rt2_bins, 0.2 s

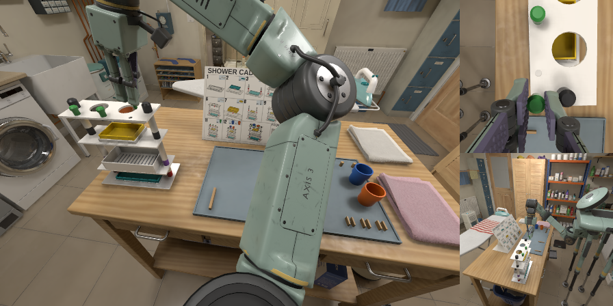R 580 279 328, -1 24 -97, 100 1 -1, 15. Base. Head 8 42. Camera 238 12 493, 73 10 -68, 14 -99 0

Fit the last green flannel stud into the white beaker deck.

0 129 142 127 129 128 132 236 128 128 128 128 128
